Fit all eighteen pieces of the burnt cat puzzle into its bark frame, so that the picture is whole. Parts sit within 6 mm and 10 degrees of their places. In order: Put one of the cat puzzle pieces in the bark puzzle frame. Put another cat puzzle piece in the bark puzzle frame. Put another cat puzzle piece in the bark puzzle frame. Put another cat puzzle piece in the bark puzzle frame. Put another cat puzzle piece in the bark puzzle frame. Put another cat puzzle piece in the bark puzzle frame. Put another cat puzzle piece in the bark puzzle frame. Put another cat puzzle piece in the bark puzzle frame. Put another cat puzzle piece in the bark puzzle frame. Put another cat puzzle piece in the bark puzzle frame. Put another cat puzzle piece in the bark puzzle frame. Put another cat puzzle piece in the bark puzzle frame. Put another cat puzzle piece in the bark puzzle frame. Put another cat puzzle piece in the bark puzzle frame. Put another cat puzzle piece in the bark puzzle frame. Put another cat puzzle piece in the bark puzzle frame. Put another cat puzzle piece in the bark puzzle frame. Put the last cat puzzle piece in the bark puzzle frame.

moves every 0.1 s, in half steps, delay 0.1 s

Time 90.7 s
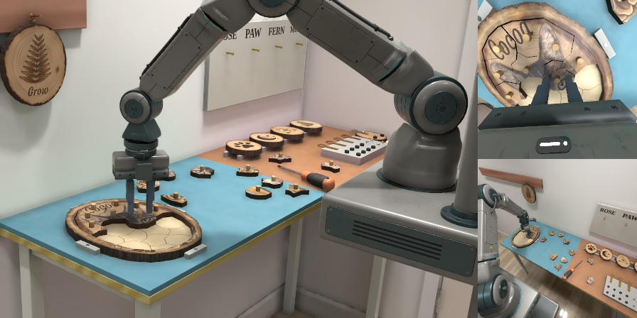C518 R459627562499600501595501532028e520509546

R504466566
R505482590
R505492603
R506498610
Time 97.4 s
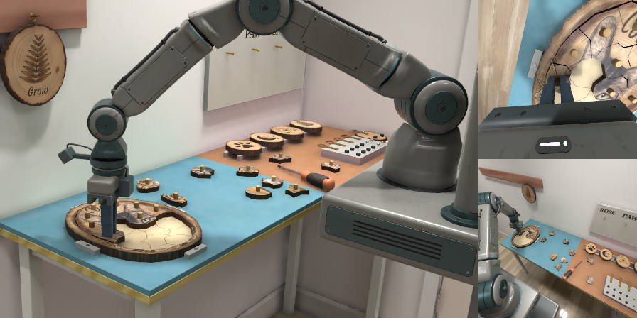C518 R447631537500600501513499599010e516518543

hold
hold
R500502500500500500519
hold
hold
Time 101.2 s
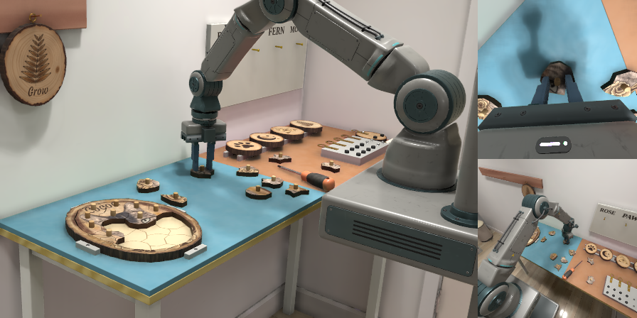C518 R488632651500600500591500541029e532516601

hold
R500500500500500500472
hold
R500500500
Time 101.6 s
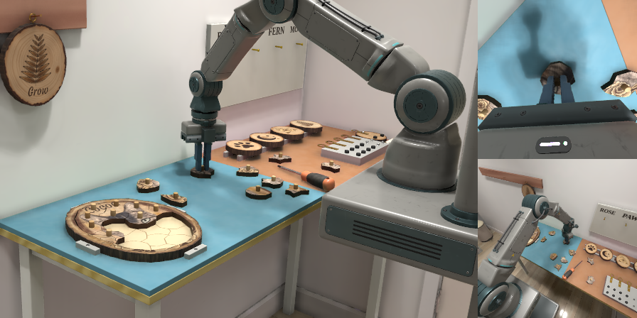C518 R488632651500600500591500541010e531516601

hold
R500494500
R500482500
R499464498500498500500
R498446494500496500500
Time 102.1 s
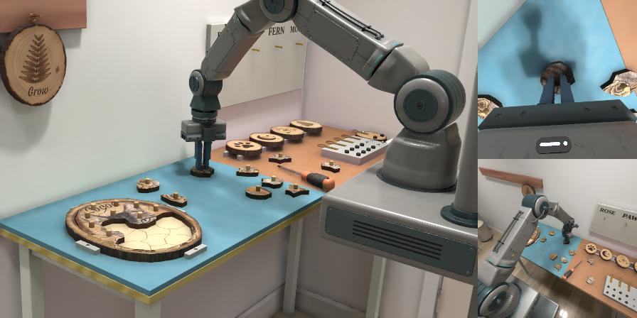C518 R488631651500600500591500541010e532515601

R492442481500490500500
R485452458500482500500
R475470433500474500500
R466486412500472500500
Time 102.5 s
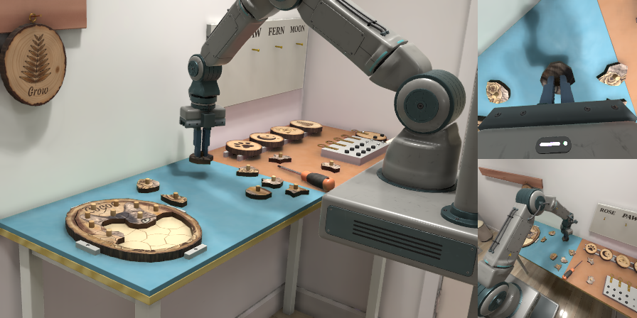C518 R486621647500600500588500547010e534508597

R462494400500472500500
R461500396500472500500
R461500396500472500500
R460500394500472500500
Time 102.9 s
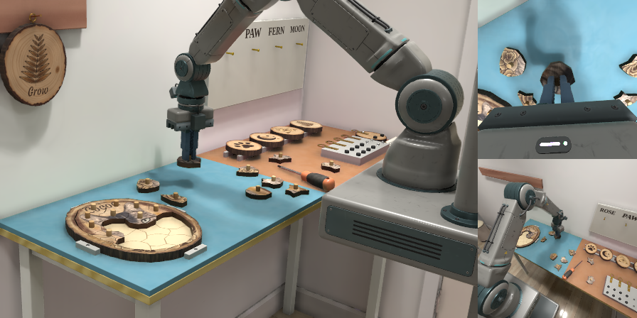C518 R479619628499600501577500563010e532503587

R460498394500472500500
R461500396500472500500
R461500396500472500500
R461500396500472500500
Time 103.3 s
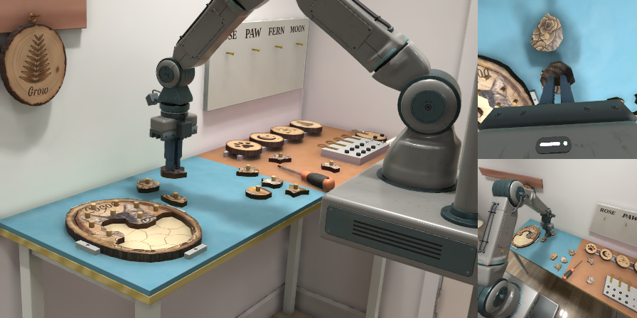C518 R471619607499600501563500577010e529502577

R461500396500472500500
R461500396500472500500
R462500397500472500500
R461500396500472500500e483514447
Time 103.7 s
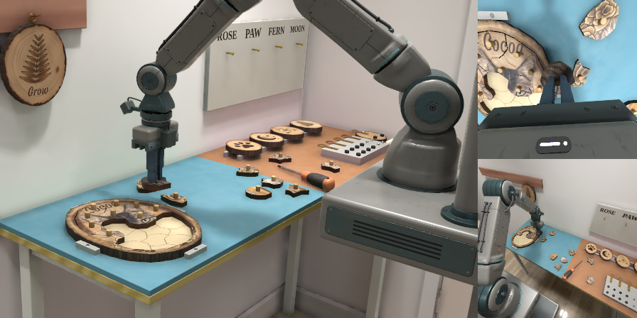C518 R462619586500600501547499588010e526503567

R461504396500472500500e481518446
R462512397500472500500e479526451
R464522406498472501500e478532459
R469530422498472501500
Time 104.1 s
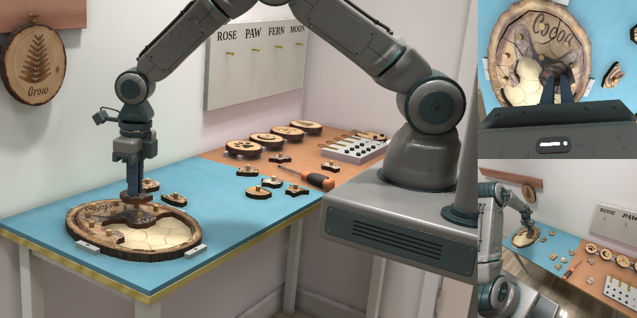C518 R454620564500600501529499596010e522506556

R478532443500474500500
R488526466500480500500
R495516484500486500500
hold
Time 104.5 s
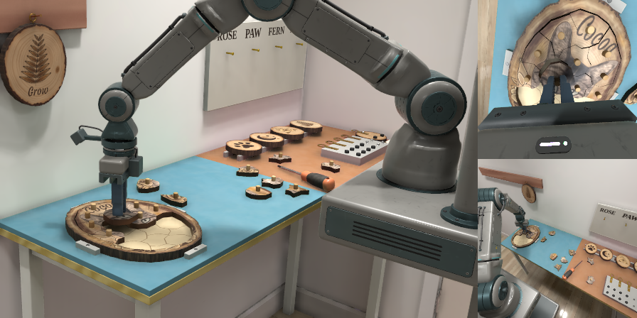C518 R449626552500600501511499599010e518513551

hold
hold
R500500500
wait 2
R498502501500498500500
R498506501
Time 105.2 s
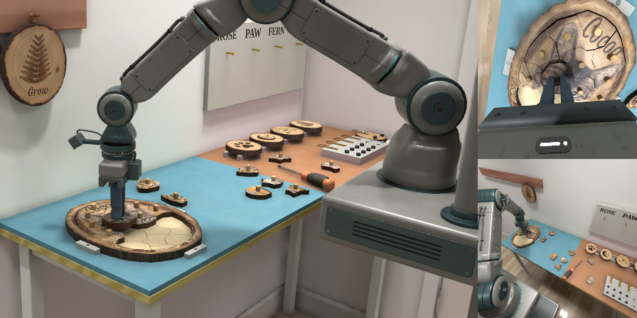C518 R449627551500600501508499600010e517513551

R500510500
R502512499
R502512499
R500512500
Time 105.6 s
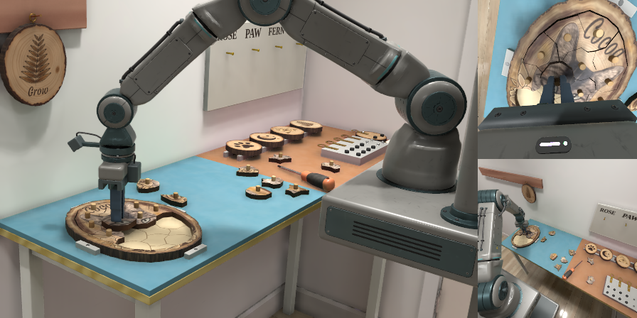C518 R449629551500600501507499600010e517515551

R498512501
R500510500
hold
hold
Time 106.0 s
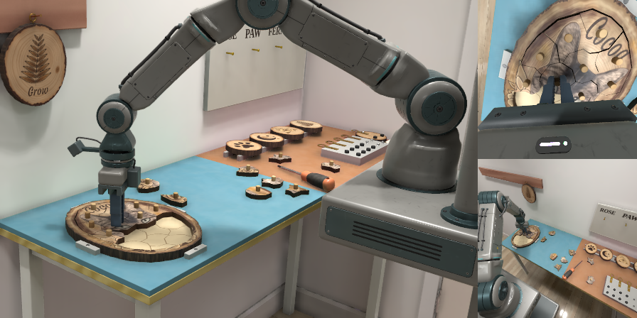C518 R449631551500600501507499600010e516516551

R500500500500500500519
hold
hold
hold
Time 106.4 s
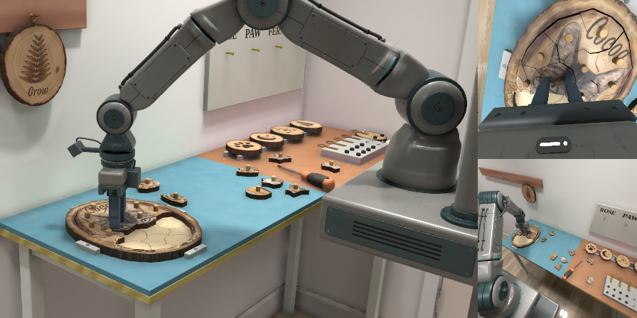C518 R449631551500600501507499600029e516516551

R501498502
R501486502500502500500
R502474503
R509460508500506500500
R523456520500508500500
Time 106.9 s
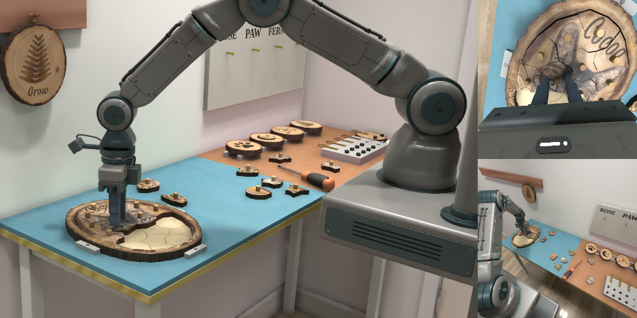C518 R449629551500600501508499600029e517514551

R543464538500510500500
R562478556500510500500
R573490567500510500500
R580496572500508500500
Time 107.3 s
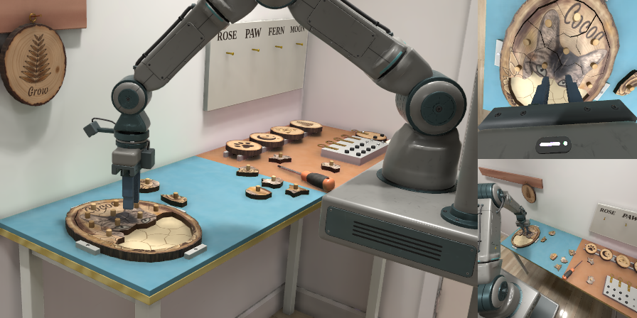C518 R457622558499600501514499599029e522505554

R583500572500508500500
R583500572499508498500
R583498572499508498500
R583498572500510500500
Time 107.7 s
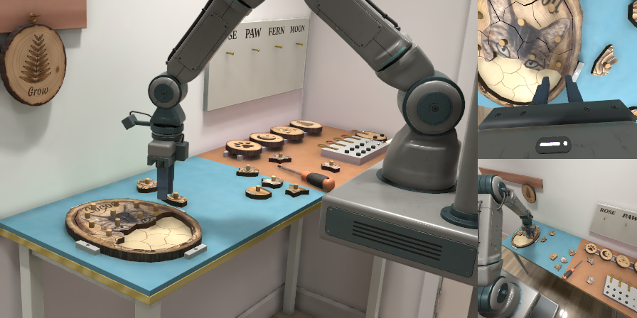C518 R473622572499600501520500598029e530497562

R583498572500510500500
R583500572500508500500
R581500573502508499500
R581500573502510499500
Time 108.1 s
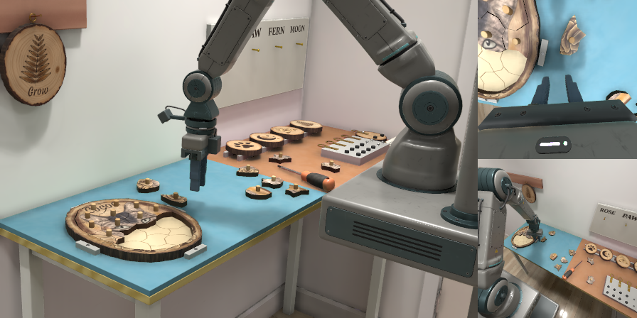C518 R490622587499600500526500596029e537491571

R580498572500510500500
R583500572500508500500
R583504572500508500500
R580508569499510498500
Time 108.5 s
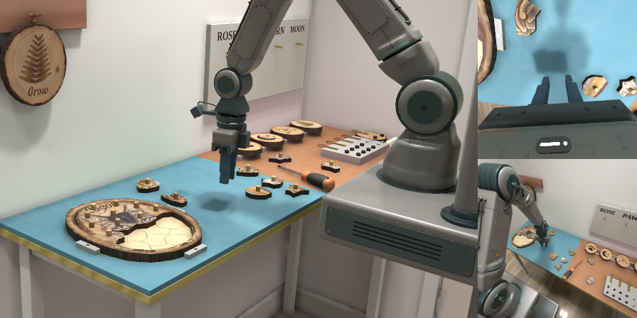C518 R507622602499600501533500595029e545487580

R570520562499510498500
R559532552500508500500
R540544535502508499500
R523544520502508499500
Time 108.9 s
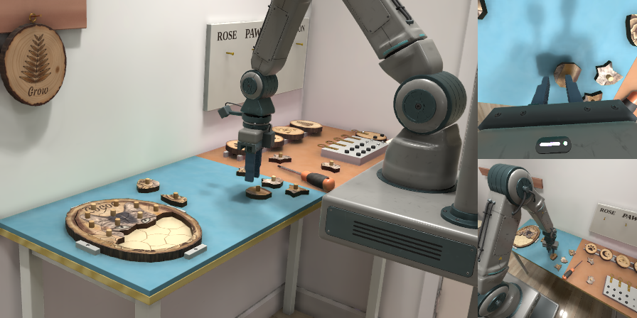C518 R521625614499600500538500592029e551488591

R509534508500508500500
R502522503
hold
hold
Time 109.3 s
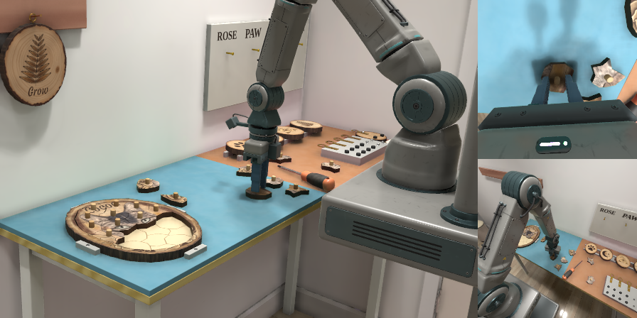C518 R525633617499600500543500590029e549492596

hold
hold
R500500500500502500472
hold
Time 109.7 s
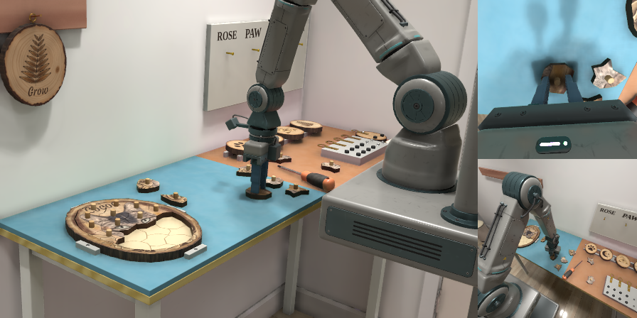C518 R524633617499600500543500590029e549493596

hold
hold
R500498500
R500486500
R500470500
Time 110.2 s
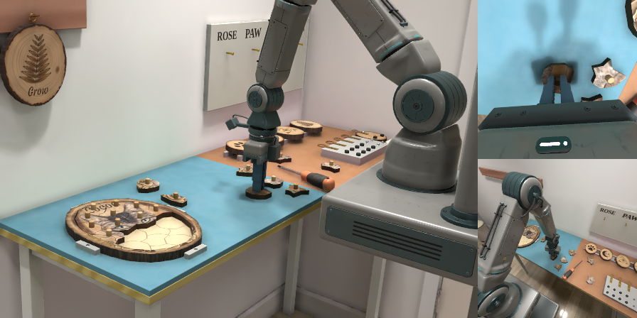C518 R524633617499600500544500590010e549493596

R498450497
R491440489
R475448471
R458464454
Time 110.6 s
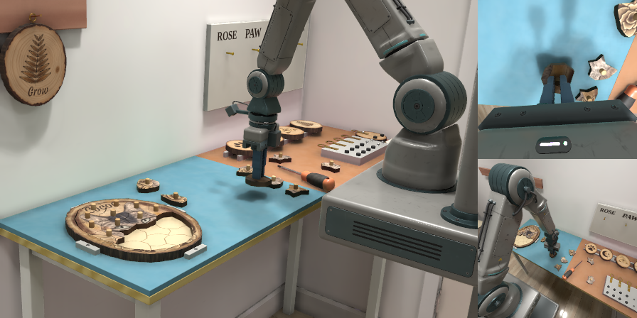C518 R523623616499600501544500590010e553487591

R441482435
R431492422
R427500418
R427502418
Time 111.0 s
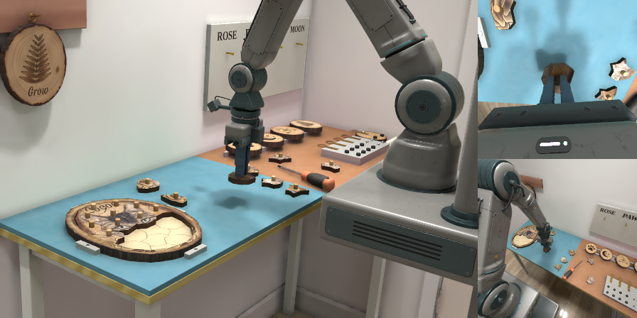C518 R511619602499600500544500590010e549484581

R425500419500500500500
R424500417
R426500416
R426504416
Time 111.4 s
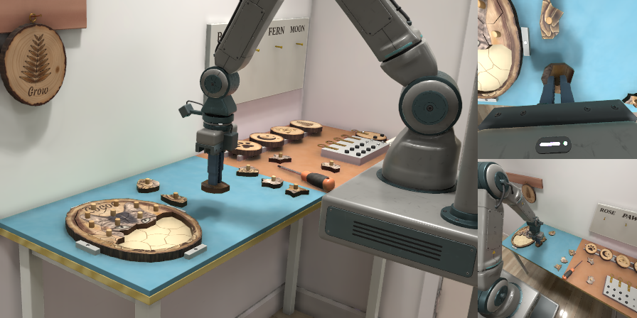C518 R496619585500600501544500590010e541487570

R427510418500502500500
R431518422
R439528433
R452532449
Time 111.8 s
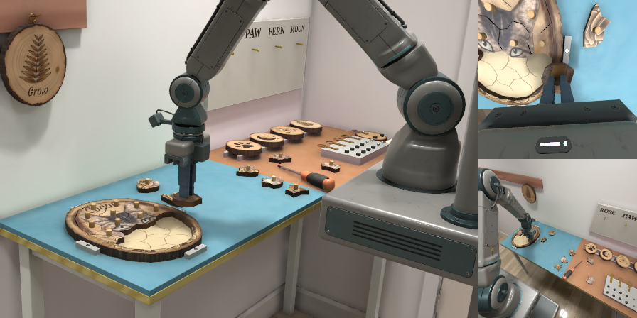C518 R481622569500600501545499590010e534492559

R472530468
R486520483
hold
hold
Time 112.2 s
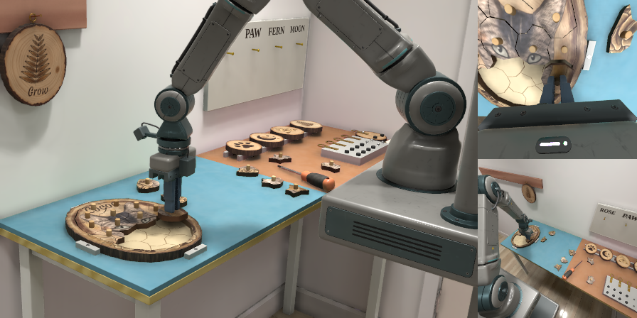C518 R476627563500600501545500590010e528498555

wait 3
R498500501
R497502500
R497506500
R500510500
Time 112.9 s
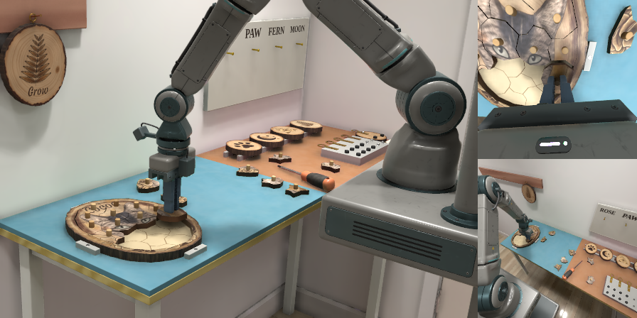C518 R475627563500600501544500590010e527499555

R500512500
R501512502
R500512503
R500512503
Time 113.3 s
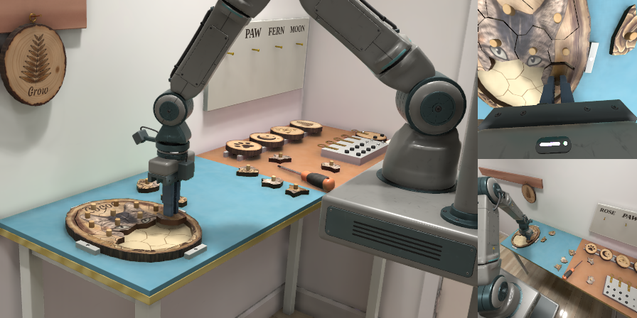C518 R475629563500600501544500590010e526500555

R500510503
hold
R500502500
hold
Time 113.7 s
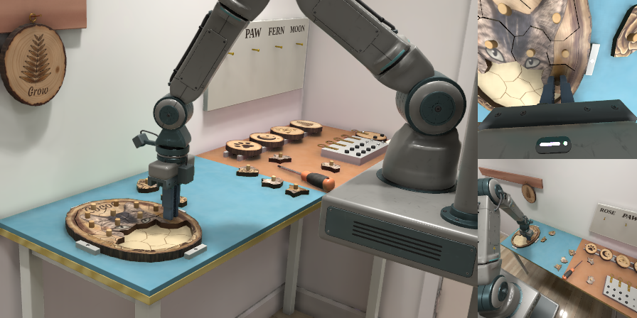C518 R475631564499600501544500590010e525501555

hold
R500502500500502500519
hold
hold
hold
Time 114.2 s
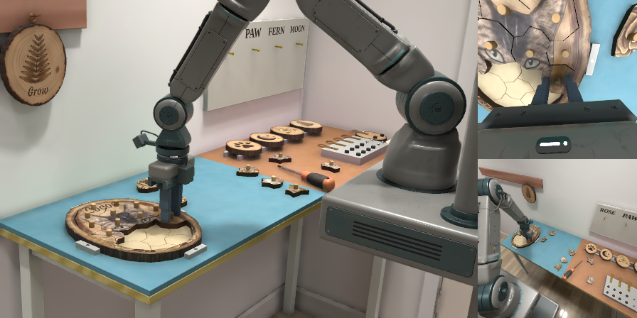C518 R475631563499600500545500589029e525501555

R500496500
R500484500
R502470503
R507458515
R516456533
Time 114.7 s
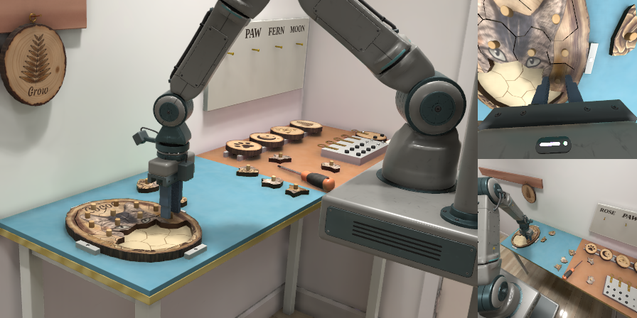C518 R475629564499600500545500589029e527500555

R530464560
R543478580500502500500
R551490597
R555496602
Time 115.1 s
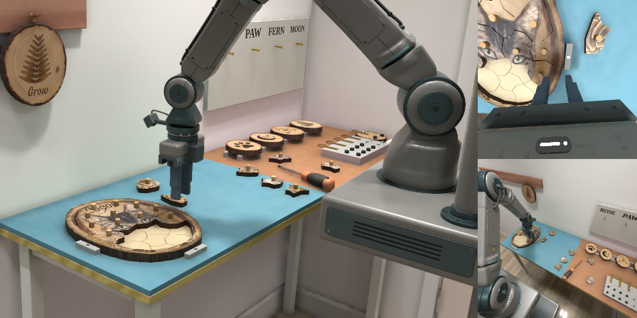C518 R481622574499600501546500589029e533493561

R556500603
R555500605500502500500
R555500605
R555500605
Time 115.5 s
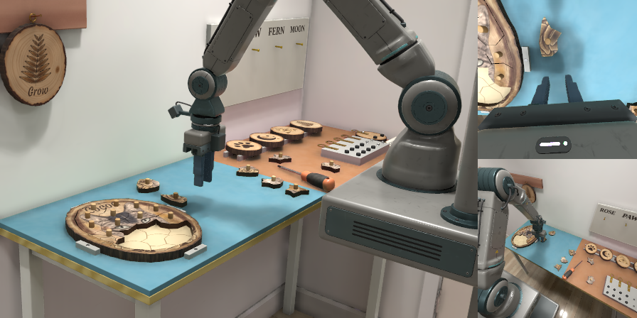C518 R492621595499600500546500589029e538491574

R555500605
R555500605500502500500
R555500605
R556500603e528506554
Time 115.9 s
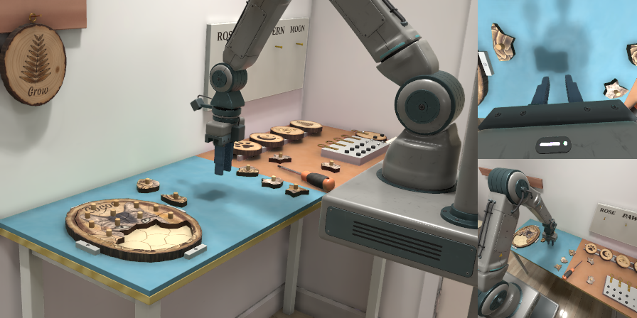C518 R503621616499600500547500588029e545491587

R555500605
R555500605500502500500
R556500606
R558500605
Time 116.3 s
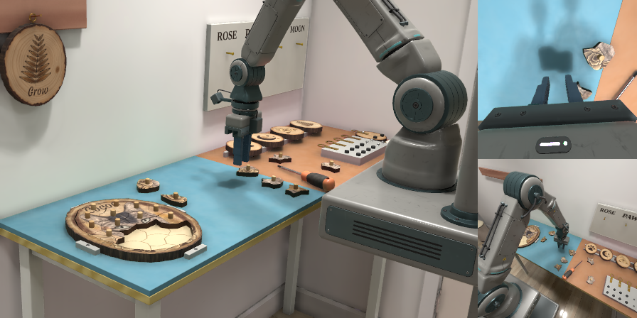C518 R515621637499600500548500588029e551493599

R555500605502502499500
R555500605
R555502605500502500500
R555502605
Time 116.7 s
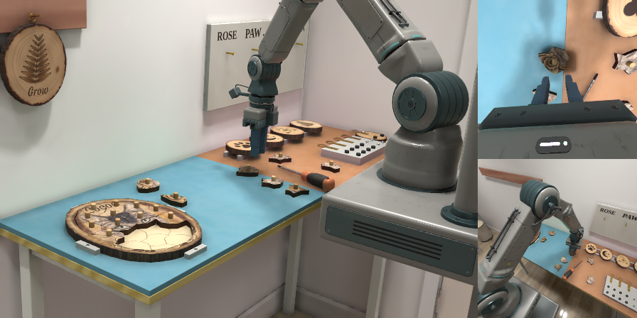C518 R526621658500600500549500587029e558497610

R555504605
R551510600
R547522588501502502500
R539534571
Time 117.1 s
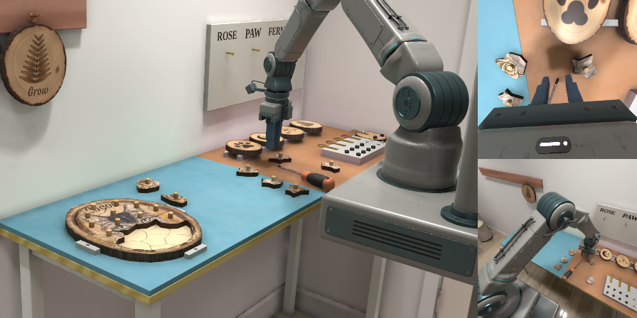C518 R538622679500600500549500587029e565504621

R526544549
R514544527502502499500
R504534512
R500520503
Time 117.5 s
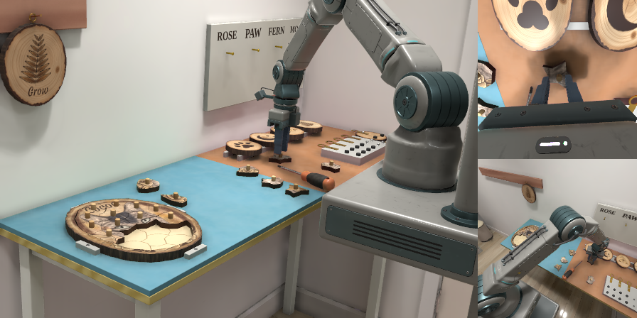C518 R544630690499600500551500586029e568514629

hold
hold
R500500500
hold
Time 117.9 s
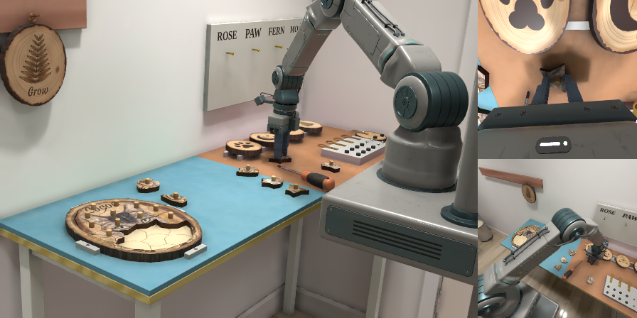C518 R544633691500600501551500586029e568515630

R500500500500500500472
hold
hold
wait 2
R500490500
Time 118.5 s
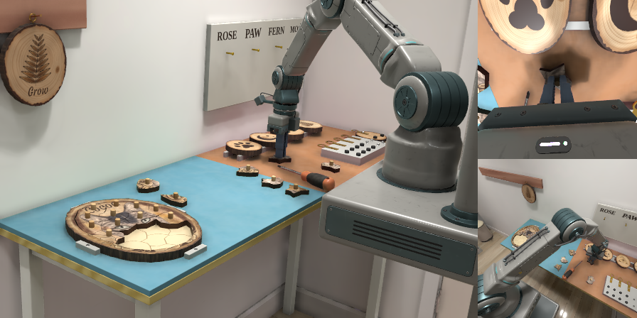C518 R544633691500600501551500586009e568515630

R500478500
R500458500
R500444500
R495444494500502500500
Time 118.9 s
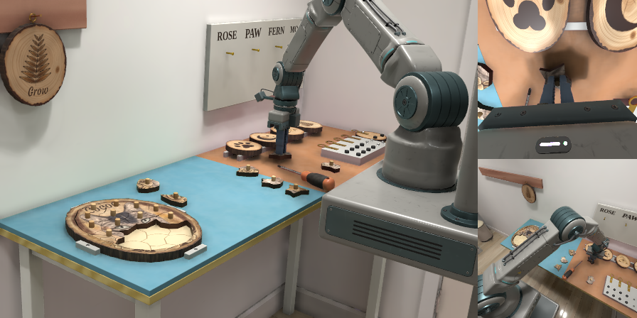C518 R544629690500600501551500586009e568513629

R491458482500504500500
R478476459500506500500
R465488433500506500500
R454496409500508500500
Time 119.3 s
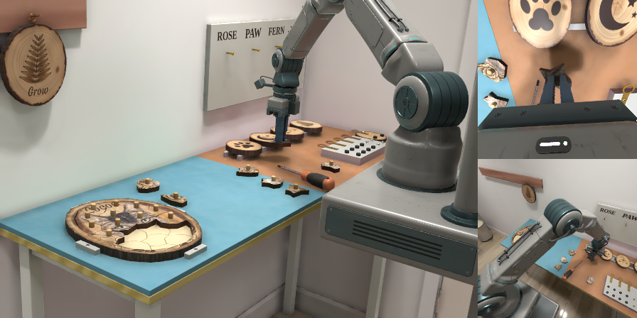C518 R542620687500600501553500585009e568506624

R448498399499508498500
R444498394499508498500
R443500392499508498500
R444500391500508500500
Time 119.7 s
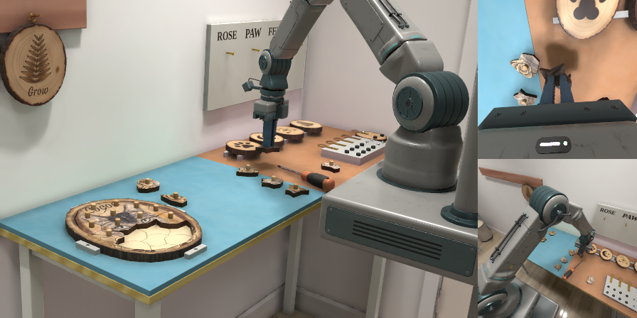C518 R531619668500600501558499582009e561498614

R444500391498508501500
R443498392498510501500
R443500392500510500500
R443500392500508500500
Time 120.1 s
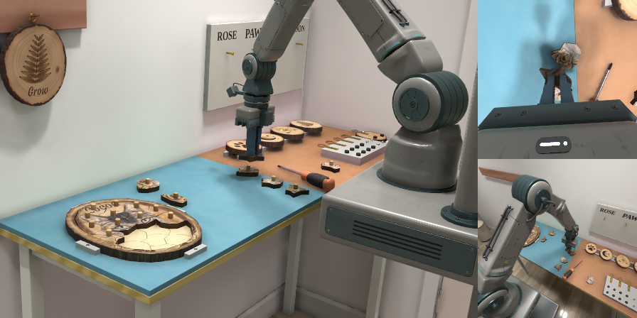C518 R520619646499600500563500578009e554493602

R444500394500508500500
R444498394499508498500
R443498392500508500500
R443500392500508500500
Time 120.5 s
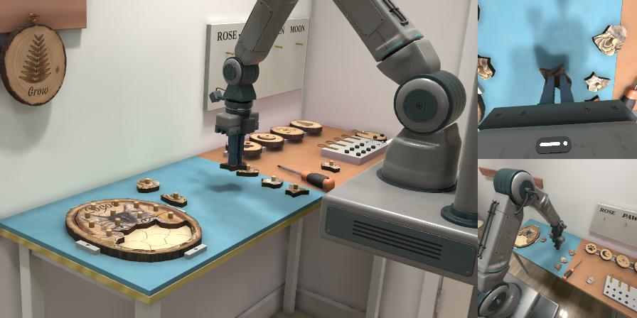C518 R508619624500600501567500574009e546490589

R444500394500508500500
R444500394498508501500
R443500392498508501500
R443500392500508500500
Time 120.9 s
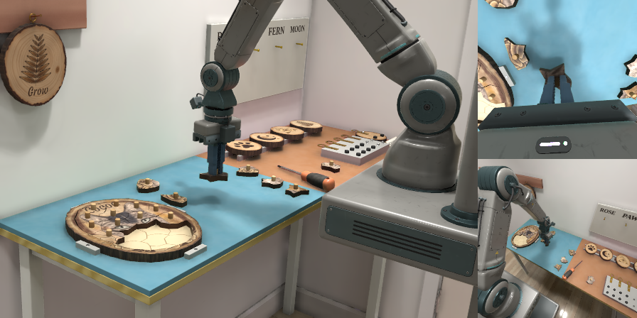C518 R496619602500600501571500570009e540490575

R443500392500510500500
R444500394500510500500
R444500394500508500500
R442506395500508500500
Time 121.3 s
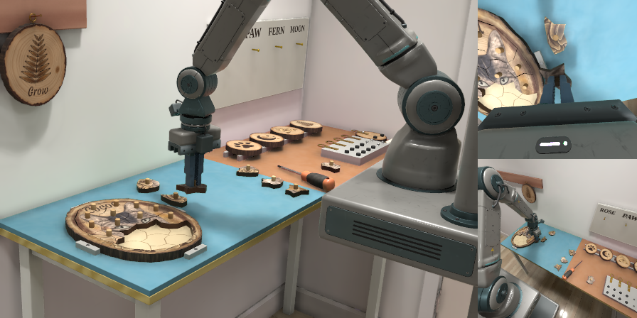C518 R484619581500600501576500565009e534491561

R442516395500508500500
R451526409498508501500
R460534424498508501500
R475532449498508501500
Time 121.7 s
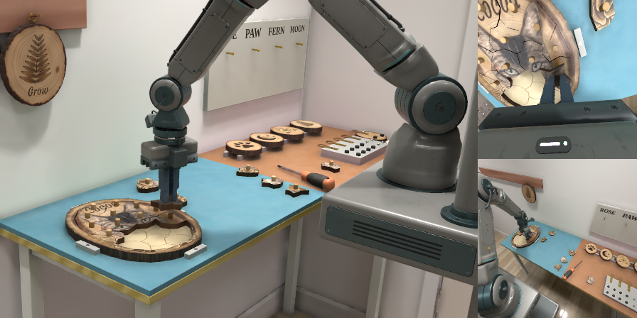C518 R473622560500600501579500561009e529497548

R485524471500506500500
R494512489
hold
hold
